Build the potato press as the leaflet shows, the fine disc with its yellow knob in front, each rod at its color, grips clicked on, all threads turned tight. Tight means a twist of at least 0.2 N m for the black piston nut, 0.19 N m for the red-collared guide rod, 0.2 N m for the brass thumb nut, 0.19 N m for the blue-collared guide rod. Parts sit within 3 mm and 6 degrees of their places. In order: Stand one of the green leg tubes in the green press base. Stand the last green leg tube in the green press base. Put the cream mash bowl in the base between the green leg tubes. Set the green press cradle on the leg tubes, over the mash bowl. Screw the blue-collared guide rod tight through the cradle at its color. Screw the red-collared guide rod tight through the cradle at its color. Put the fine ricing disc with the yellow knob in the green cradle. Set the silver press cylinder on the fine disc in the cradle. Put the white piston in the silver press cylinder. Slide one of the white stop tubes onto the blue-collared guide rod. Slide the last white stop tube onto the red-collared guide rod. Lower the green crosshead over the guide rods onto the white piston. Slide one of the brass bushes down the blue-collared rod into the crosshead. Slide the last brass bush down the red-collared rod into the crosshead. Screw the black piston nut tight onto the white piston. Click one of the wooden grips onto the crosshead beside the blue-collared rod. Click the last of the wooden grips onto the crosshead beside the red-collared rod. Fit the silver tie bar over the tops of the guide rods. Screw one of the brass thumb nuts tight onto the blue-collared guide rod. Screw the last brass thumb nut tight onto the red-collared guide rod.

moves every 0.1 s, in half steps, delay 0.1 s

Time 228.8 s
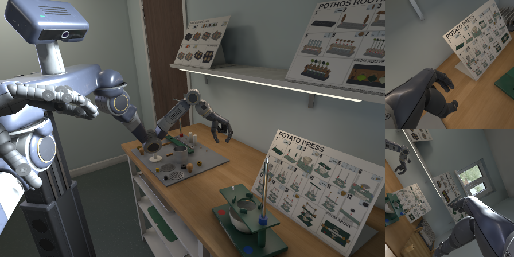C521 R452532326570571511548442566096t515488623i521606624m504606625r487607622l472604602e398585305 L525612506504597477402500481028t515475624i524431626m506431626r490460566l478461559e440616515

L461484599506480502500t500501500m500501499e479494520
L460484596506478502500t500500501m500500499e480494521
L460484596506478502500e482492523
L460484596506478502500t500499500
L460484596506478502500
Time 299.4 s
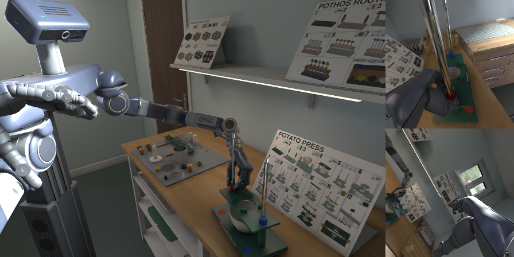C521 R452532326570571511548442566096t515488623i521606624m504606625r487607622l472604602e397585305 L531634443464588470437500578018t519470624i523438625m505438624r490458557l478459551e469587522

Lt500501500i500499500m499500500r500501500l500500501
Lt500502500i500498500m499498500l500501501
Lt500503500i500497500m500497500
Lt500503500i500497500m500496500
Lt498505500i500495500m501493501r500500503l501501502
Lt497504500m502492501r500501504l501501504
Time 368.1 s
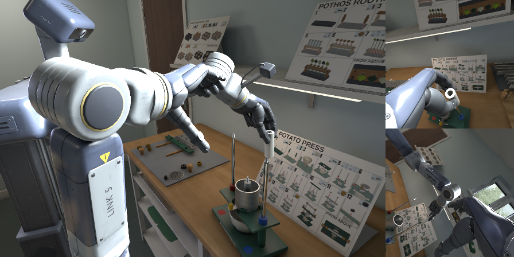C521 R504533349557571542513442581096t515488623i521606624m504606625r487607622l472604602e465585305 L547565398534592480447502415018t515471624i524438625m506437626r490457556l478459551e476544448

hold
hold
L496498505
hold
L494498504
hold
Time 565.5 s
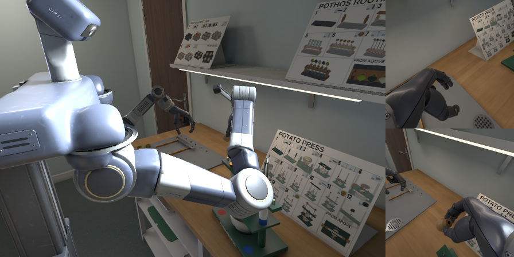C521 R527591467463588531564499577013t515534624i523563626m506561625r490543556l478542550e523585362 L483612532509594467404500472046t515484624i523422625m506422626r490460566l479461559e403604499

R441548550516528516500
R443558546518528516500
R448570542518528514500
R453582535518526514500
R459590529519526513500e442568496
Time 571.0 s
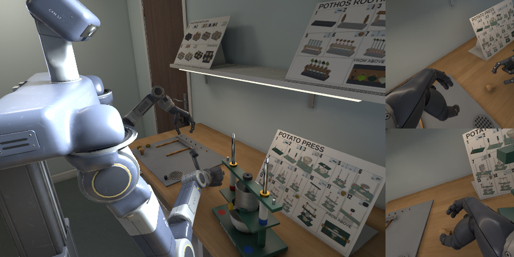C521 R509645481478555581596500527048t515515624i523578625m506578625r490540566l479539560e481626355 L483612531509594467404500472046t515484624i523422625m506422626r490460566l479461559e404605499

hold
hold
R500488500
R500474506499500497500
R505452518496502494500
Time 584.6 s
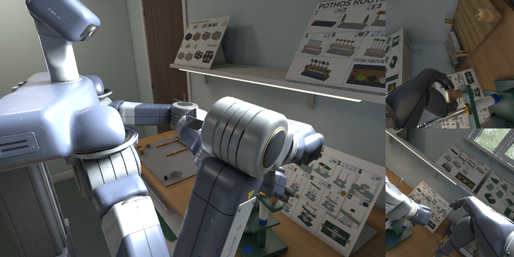C521 R539557346523590537562457565096t515488623i524605624m507606626r490540566l479539560e491594293 L550602386539567563416497554027t515474624i523432625m507432625r490457556l478458551e488564445

L496510501
L496508501
L497504501
hold
hold
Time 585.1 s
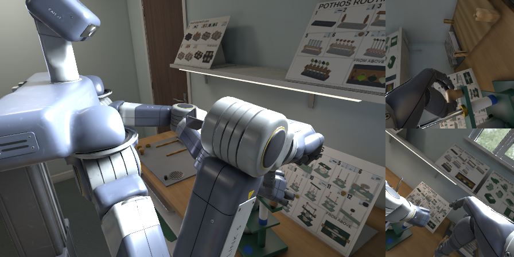C521 R539557346523590537562457565096t515488623i524605624m507606626r490540566l479539560e491594293 L550605386539568563416497554026t514473624i523433625m506432625r490457556l478458551e488565444

hold
Lt500494499i500503499m500504499
Lt500501500i500501500m500501500
Lt500501500i500498500m500498500
Lt500502500i500497500m500497500
Lt500502500i500496500m500496500
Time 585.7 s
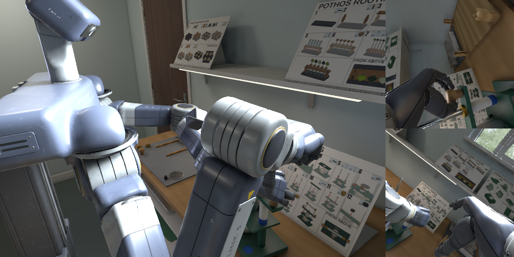C521 R539557346523590537562457565096t515488623i524605624m507606626r490540566l479539560e491594293 L550605386539567563416497554031t514476624i524431625m506430626r490457556l478458551e488565444

hold
Lm500499500r500502502l500501502
Lt501501500r500503504l500501503
L497496503492498504500t501503500i500497500m500498500r500502507l501502506
L498490506479498512500l500500504
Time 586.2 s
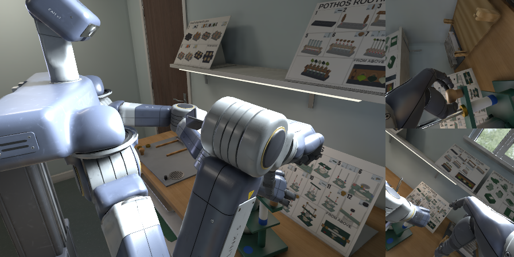C521 R539557346523590537562457565096t515488623i524605624m507606626r490540566l479539560e491594293 L550605386538568562416497554035t514478624i524428625m506427626r490459559l478459553e488565445

L499488508469498517500i500498500r500500503l500500502
L501488509467496517500r500500502l500500502
L501488509467496517500t501497500i500502500m500502499r500500503l501501503
L502488507467496517500t501491499i500504500m500505499r500500501l501501501
L500492506475496513500t500497500i500501500m500502500r500500502l501501502e496506520
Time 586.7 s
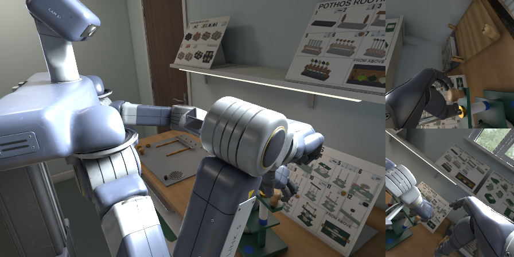C521 R539557346523590537562457565096t515488623i524605624m507606626r490540566l479539560e491594293 L550602387523590538414500552034t515477624i524427625m506427625r490459565l479461558e486568453

L499496504487498506500t500502500i500501500l500500501e499498510
Li500499500
hold
Lt500492500i500508500m501509500
Lt500497500i500502500m500502500
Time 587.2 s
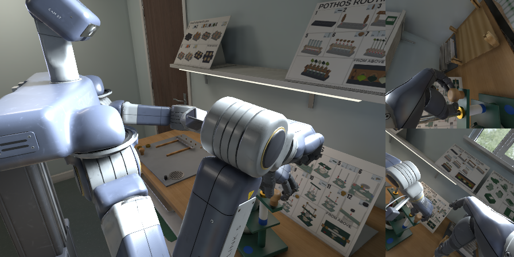C521 R539557346523590537562457565096t515488623i524605624m507606626r490540566l479539560e491594294 L550602387520592533414500551033t515477624i524429625m506430626r490460566l479461559e486568455

Lt501486497i499507498m500507497r500500498l500500498
Lt500494499i499504499m500504499r500500499l501500500
Lt501483496i499511498m500510497r500500498l501500498
Lt503472490i498517496m499515495r500500497l501500497
Lt503468488i498517495m499516494
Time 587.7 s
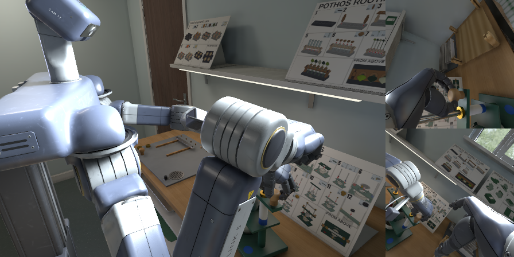C521 R539557346523590537562457565096t515488623i524605624m507606626r490540566l479539560e491594294 L550602387520592533414500551024t515473624i524433625m506434625r490460564l479461557e486568455

L497502501t503468487i498518494r500500497l500500498
L497506501t503468487m500515494r500500497l500500498
L496510501l500499498
L496514501r500500497l501499498
L497518501m500516493l500499498
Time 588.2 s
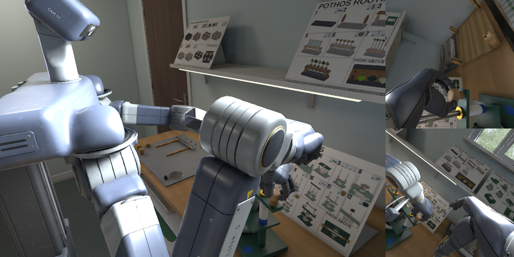C521 R539557346523590537562457565096t515488623i524605624m507606626r490540566l479539560e491594294 L550602387520592533414501551023t514472624i525433625m506435625r490460560l479460554e486568455

L497522503
L497524503t506468487r500499498l500499498
hold
L496522505
Lt505468488r499499499
hold
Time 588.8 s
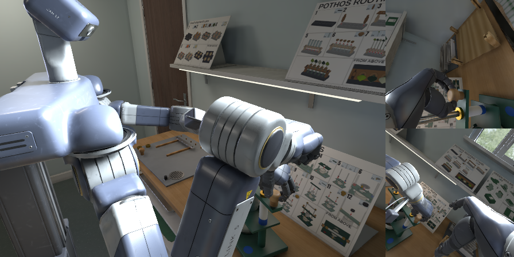C521 R539557346523590537562457565096t515488623i524605624m507606626r490540566l479539560e491594294 L550603387521592533414501551023t513472624i525434625m506435625r490459557l479459551e486569455

hold
L496518505t505472490i497514496m500514495r500498499l500499500
L496514505t505475492i498513497m500512496
L496508505t504478493i498512497m500511496
L496504507t504479494i498511497
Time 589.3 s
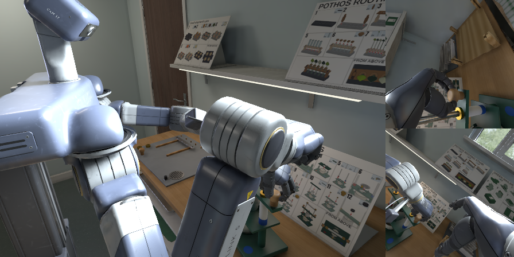C521 R539557346523590537562457565096t515488623i524605624m507606626r490540566l479539560e491594294 L550603387520592533414501551024t513473624i525434625m506435625r490457556l478458551e486569455

L496500505t503480494i498510497m499510496
L496496505t503481494
L496492505t503481495m500509497
L496488505t503482495i498509498
Lt502482495m500508497
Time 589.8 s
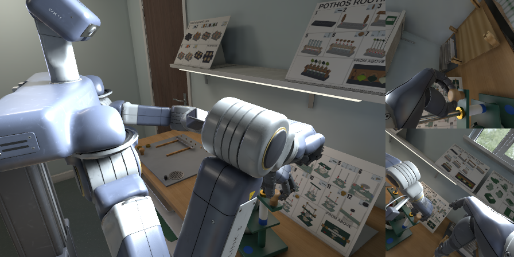C521 R539557346523590537562457565096t515488623i524605624m507606626r490540566l479539560e491594293 L550602388520592533414500551024t514473624i524434625m506435625r490457556l478458551e486569455

hold
hold
L496498501t501482495
L496502501
hold
L496502501t501487497i499507498m500506498
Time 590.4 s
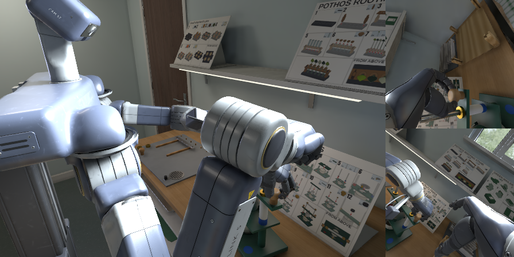C521 R539557346523590537562457565096t515488623i524605624m507606626r490540566l479539560e491594293 L550602388520592533414500551024t514473624i524433626m506435625r490457556l478458551e486569455

Lt500496499i500502499m500502499
Lt500501500i500499500m500499500
L497498501t500502500i500498500m500498500
Lt500503500i500497500m500497500
Lt500504500i500496500m500496500
Lt501507500i500493500m500492500r500502504l501502503
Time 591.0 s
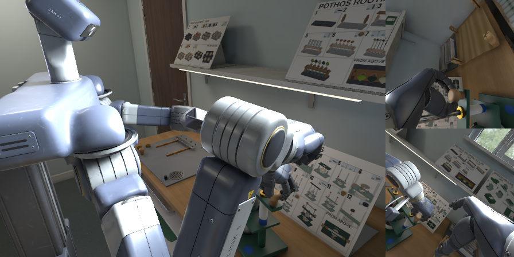C521 R539557346523590537562457565096t515488623i524605624m507606626r490540566l479539560e491594294 L550602388520592533414500551031t513476624i524430625m506432625r490457556l478458551e486569455

Lr500501503l500501503
Lt501503500r500502506l500501504
Lr500501503l500501502
L497496503l501503504
L497486503r500500502l501502503
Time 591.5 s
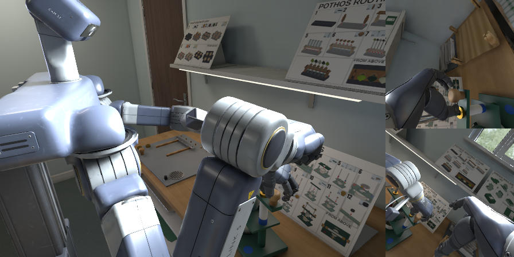C521 R539557346523590537562457565096t515488623i524605624m507606626r490540566l479539560e491594294 L550602388520592533414500551043t514482624i524424625m506424625r490459561l478460555e486569455

L496472501
L494450498r500500502l500500502
L494428498r500500502e508458490
L492408498r500500502l500499501e508442488
L489396494
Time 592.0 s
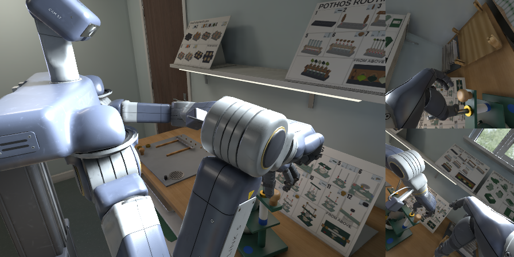C521 R539557346523590537562457565096t515488623i524605624m507606626r490540566l479539560e491594293 L550589387520592533414500551043t515482624i524424625m506424625r490459564l478462559e488559454

L484392492497500501500r500501501
L481394494
L473398500497498501500
L468404508495496503500e496444492
L461424529494496504500
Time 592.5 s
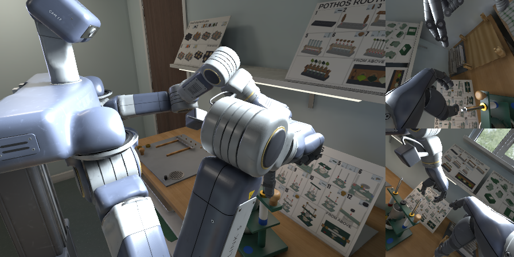C521 R539557346523590537562457565096t515488623i524605624m507606626r490540566l479539560e491594293 L545560386518593531414500550043t515482624i524424625m506424625r490460566l478461559e487544449

L455452553492494504500
L456484576492492506500
L459506592492490506500t500501500m500499500
L461522599492488504500e477532589
L463532599492488504500
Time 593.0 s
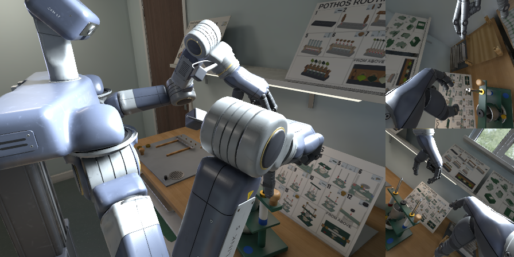C521 R539557346523590537562457565096t515488623i524605624m507606626r490540566l479539560e491594294 L534553404513596525410500544044t515482624i524424625m506424626r490460566l478461559e484547468

L466534598494488504500e462532591
L466536596494490504500e451522593
L464540596495490503500
L466542596495488503500i499499500
L467540594495488503500
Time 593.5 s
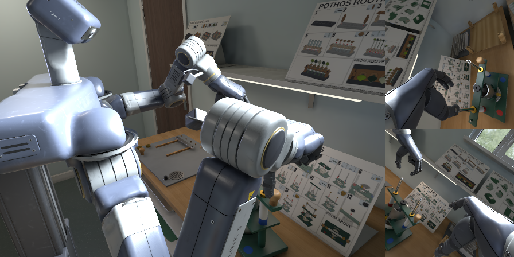C521 R539557346523590537562457565096t515488623i524605624m507606626r490540566l479539560e491594293 L525564431508598521406501534044t514483624i524424625m506423626r490460566l478461559e470558492

L467542594495488503500
L465542594497488503500e427550556
L463542593497488503500e424548547
L463542593496488501500e417552540
L463542593496488501500
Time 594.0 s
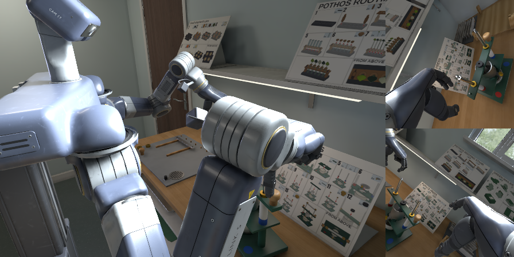C521 R539557346523590537562457565096t515488623i524605624m507606626r490540566l479539560e491594294 L516576456504599517403500523045t514483624i523423625m506423626r490460566l478461559e450573506

L462542591497488501500
L460542590496486501500
L458542589496486501500
L456542589497488501500e416544500
L455544586497488501500e418540494
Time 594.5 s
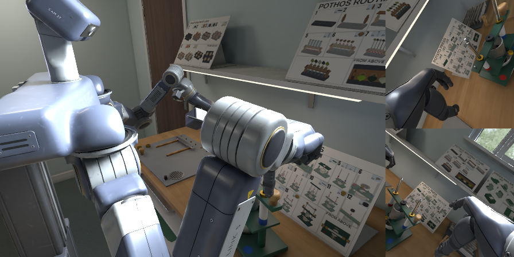C521 R539557346523590537562457565096t515488623i524605624m507606626r490540566l479539560e491594294 L506588482502599513401500511045t514483624i523423625m506423626r490460566l478461559e426588509

L455544586497488501500e424542488
L453542586496488501500e430540481
L451542585496488501500e434536476
L449544584498488499500
L445544583498488499500
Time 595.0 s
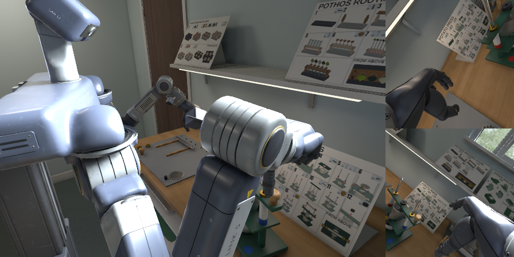C521 R539557346523590537562457565096t515488623i524605624m507606626r490540566l479539560e491594294 L493600506500600509400500500045t514483624i523423625m506423626r490460566l478461559e406599503

L444542581497488501500
L443542578497488501500
L439542577498488499500e460516474
L437542576498488499500e461512477
L436542574498488499500e469510479
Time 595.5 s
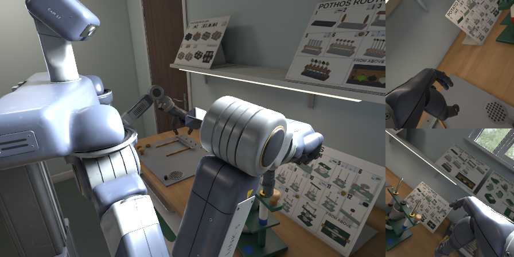C521 R539557346523590537562457565096t515488623i524605624m507606626r490540566l479539560e491594294 L477613528499600506401500488045t514483624i523423625m506423626r490460566l478461559e394605496

L435542571498490499500
L431540570498490499500
L430540567498490499500
L426540564498490499500
L423540563498490499500
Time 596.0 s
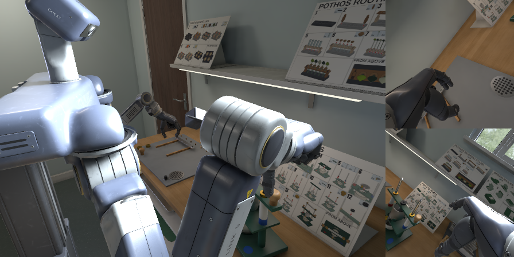C521 R539557346523590537562457565096t515488623i524605624m507606626r490540566l479539560e491594294 L459625548499600503402500478045t514483624i523423625m506423626r490460566l478461559e388607491

L419540560500492500500e480492498
L418538557500492500500e479488501
L415536554498492499500
L414536552498494499500
L412536549500494500500
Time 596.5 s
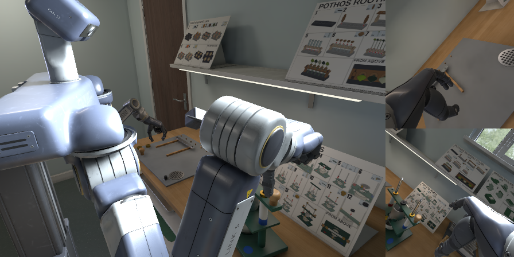C521 R539557346523590537562457565096t515488623i524605624m507606626r490540566l479539560e491594294 L436636564500600501404500471045t514483624i523423625m506423626r490460566l478461559e384604491

L412534543500494500500
L417528536499494502500
L430522528
L450516517500498500500
L469510511
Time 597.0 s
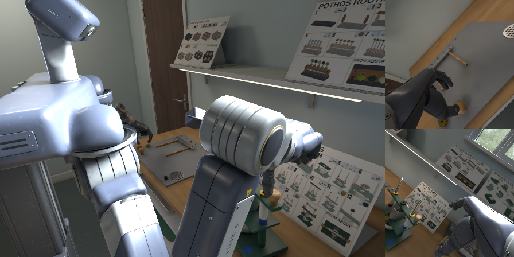C521 R539557346523590537562457565096t515488623i524605624m507606626r490540566l479539560e491594294 L415644575500600500406500467045t514483624i523423625m506423626r490460566l478461559e381600494

L486504504
hold
hold
hold
hold
L499498496
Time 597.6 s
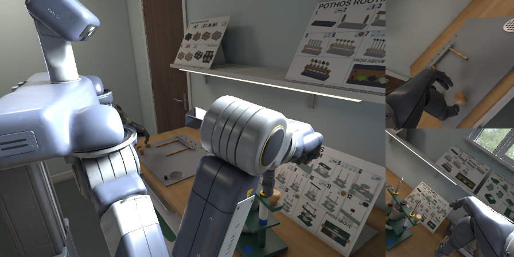C521 R539557346523590537562457565096t515488623i524605624m507606626r490540566l479539560e491594294 L412645576500600500406500466045t514483624i523423625m506423626r490460566l478461559e381599495

hold
hold
hold
L499512497
L499526497
L499538496
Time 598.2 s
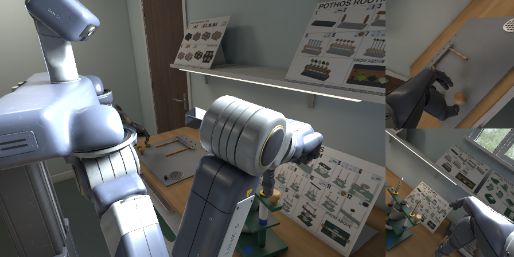C521 R539557346523590537562457565096t515488623i524605624m507606626r490540566l479539560e491594294 L412647575500600500406500466045t514483624i523423625m506423626r490460566l478461559e382600494

L499544496e503506497
L499538497
L496524499
L498512499
hold
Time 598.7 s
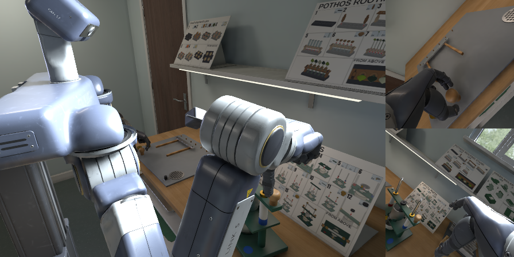C521 R539557346523590537562457565096t515488623i524605624m507606626r490540566l479539560e491594294 L412657575500600500406500466045t514483624i523423625m506423626r490460566l478461559e383601494

L499498497
Lt501496500i500504500m500505500
Lt501488500i500512500m500512500
Li500512500
Lt500496499i500502499m500502499
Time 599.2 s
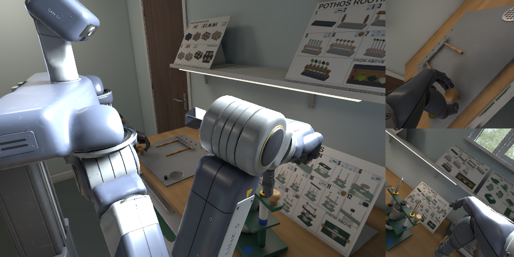C521 R539557346523590537562457565096t515488623i524605624m507606626r490540566l479539560e491594294 L412657575500600500406500466030t515476624i523431626m506431626r490460566l478461559e383601494

Lt500492498i500502499m500502498r500499498l501500498
Lt501486496i499504498m500505497r500500497
Li499506499r500500497l501500497
L498492499i499507498m500507498r500500497
L498484499r500500497l500500498
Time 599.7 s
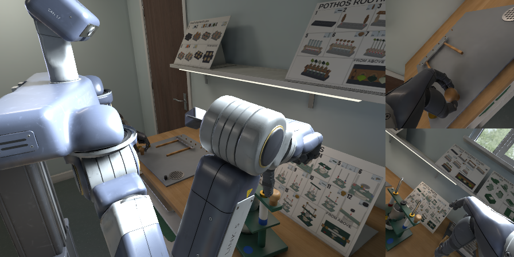C521 R539557346523590537562457565096t515488623i524605624m507606626r490540566l479539560e491594294 L412657575500600500406500466027t515473624i523431625m506431625r490460563l479461557e383601494

L499474497r500500497l500500498
L499466497i499506499r500500497l500499498
L498470499
L498480499r500499497l500499498
L501490498
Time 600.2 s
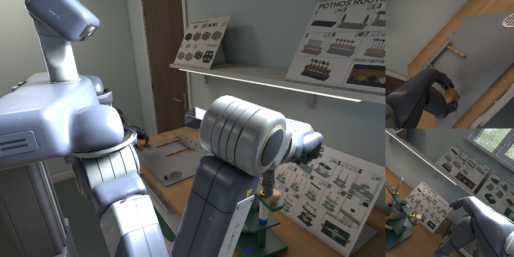C521 R539557346523590537562457565096t515488623i524605624m507606626r490540566l479539560e491594294 L412650575500600500406500466027t515474624i523431625m506432625r490460558l479460553e382600494

hold
Lr499499499l500499498
hold
L499496497
L502490494r500498499
L510480489
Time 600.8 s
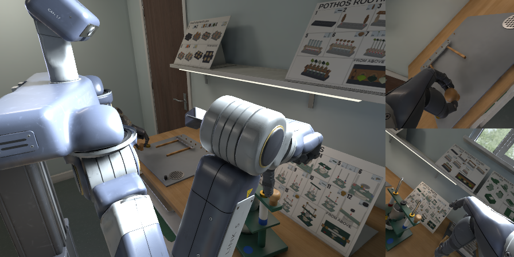C521 R539557346523590537562457565096t515488623i524605624m507606626r490540566l479539560e491594294 L412649575500600500406500466027t515474624i523431625m506432625r490458556l478458551e381600494

L528470478500502500500
L547462465500504500500
L564458454500506500500
L573456444498506499500
L574458440498506499500
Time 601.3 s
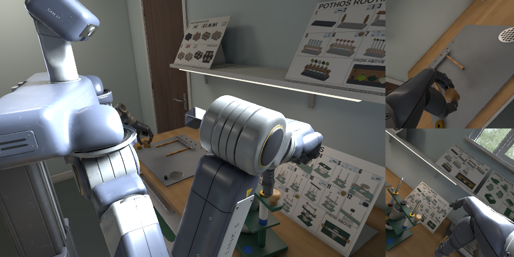C521 R539557347523590537562457565096t515488623i524605624m507606626r490540566l479539560e491594294 L423641568500600500405500469027t515474624i523431625m506432625r490457556l478458551e381604490

L574460440498506499500e521524486
L574462440498506499500
L577462439499506497500
L575462438
L574464436498504499500
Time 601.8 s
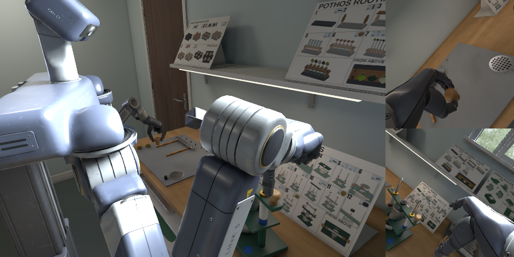C521 R539557346523590537562457565096t515488623i524605624m507606626r490540566l479539560e491594294 L446629550500600499403500474027t515474624i523432625m506432625r490457556l478458551e388611486

L574464436e516502508
L572464435498504499500
L572464435
L572464433
L571464431e522488522
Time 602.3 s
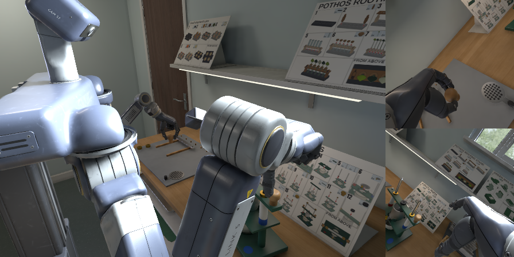C521 R539557346523590537562457565096t515488623i524605624m507606626r490540566l479539560e491594294 L467619532500600498403500477027t515474624i523432625m506432625r490457556l478458551e394611489

L569466430e522482528
L567466429e533484528
L566466427498498499500e544486527
L564466426e549484529
L564468426499496497500e556482527
